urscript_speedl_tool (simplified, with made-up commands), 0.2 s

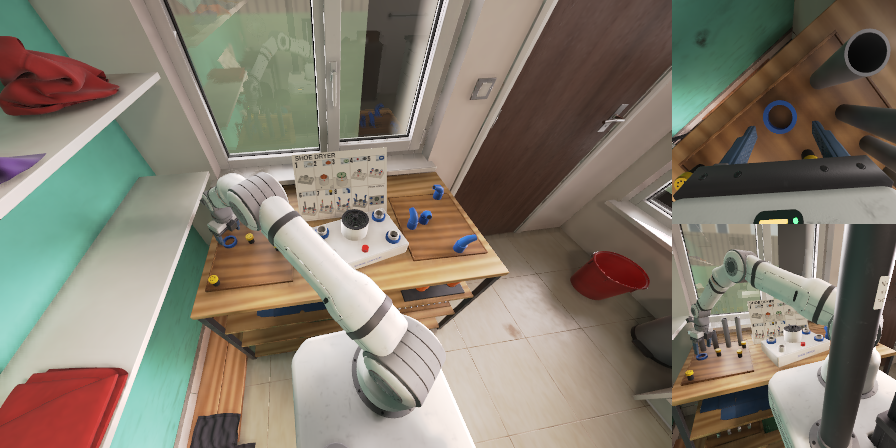R -439 723 575, -19 98 10, 45 0 89, 79. Base. Head -12 49. Camera 790, 0 75 66, 100 0 0

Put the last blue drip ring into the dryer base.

speedl(in_tool([0.028, -0.019, 0.041, 0.03, 0.04, -0.06]), a=5)
rq_move(72)
set_base([0.000, 0.000, 0.00])
set_head([0.00, 0.00])
